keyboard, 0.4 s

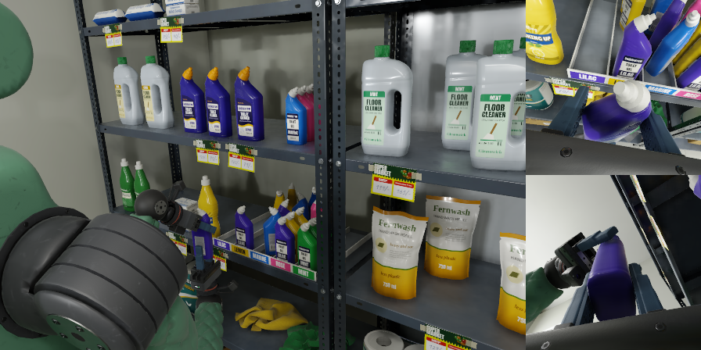R -213 575 1187, 0 -100 0, 38 0 92, 37. L -204 516 1197, 55 59 60, 74 0 -68, 57. Base. Camera 642, -2 29 96, 100 6 0

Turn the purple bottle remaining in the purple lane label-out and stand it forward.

R> f1 q3 x10 L> a1 r1 s1 q1 z19
